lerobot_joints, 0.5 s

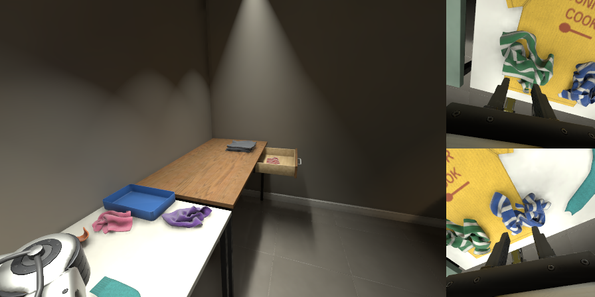R joints 103 34 -98 90 -72 91 -110, 458 -134 988, -11 6 -99, -25 -97 -3, 41. L joints 101 39 -93 93 -78 96 -119, 457 168 992, -7 -1 -100, 11 -99 0, 41. Torso joints 381. Base. Camera -8 -282 1430, 36 -88 -29, -93 -37 -3
{"right_j1.pos": 103.4, "right_j2.pos": 34.0, "right_j3.pos": -97.6, "right_j4.pos": 90.2, "right_j5.pos": -71.6, "right_j6.pos": 90.7, "right_j7.pos": -110.0, "right_grip.pos": 38, "left_j1.pos": 101.0, "left_j2.pos": 38.7, "left_j3.pos": -92.9, "left_j4.pos": 93.4, "left_j5.pos": -77.6, "left_j6.pos": 95.5, "left_j7.pos": -118.7, "left_grip.pos": 37, "t1.pos": 380.5, "forward.pos": 0.0, "left.pos": 0.0, "turn_left.pos": 0.0}

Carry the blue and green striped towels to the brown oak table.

{"right_j1.pos": 100.4, "right_j2.pos": 41.9, "right_j3.pos": -98.9, "right_j4.pos": 95.1, "right_j5.pos": -71.7, "right_j6.pos": 85.1, "right_j7.pos": -94.4, "right_grip.pos": 38, "left_j1.pos": 98.7, "left_j2.pos": 38.7, "left_j3.pos": -94.2, "left_j4.pos": 96.7, "left_j5.pos": -80.4, "left_j6.pos": 91.7, "left_j7.pos": -109.4, "left_grip.pos": 37, "t1.pos": 380.5, "forward.pos": 0.0, "left.pos": 0.0, "turn_left.pos": 0.0}
